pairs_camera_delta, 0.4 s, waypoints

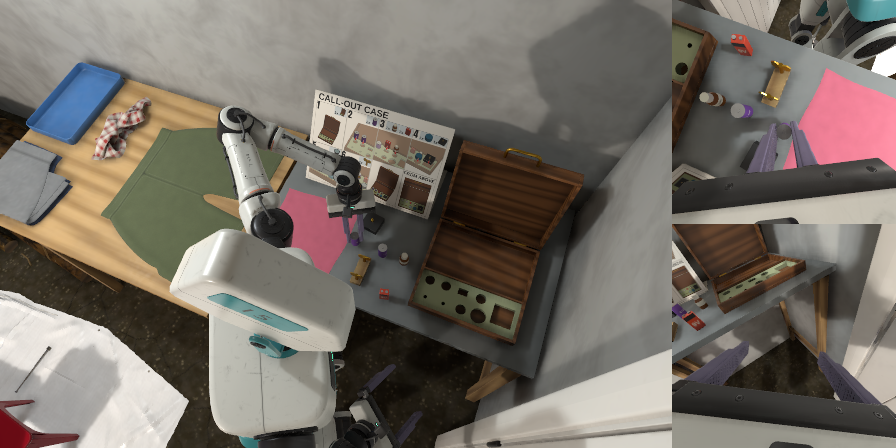R 177 444 1226, 62 -29 73, 49 87 -7, 128. L 56 38 1376, 11 66 74, -99 13 2, 25. Base. Camera 2114, -8 -45 -89

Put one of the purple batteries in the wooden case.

R: position x=+0 y=+1 z=+0 rotation rx=-0.6 ry=+0.4 rz=-0.5 | L: position x=+29 y=-9 z=-67 rotation rx=+0.7 ry=+3.1 rz=+6.7 grip=-25 | base forward=+0 left=+0 turn_left=+0.0
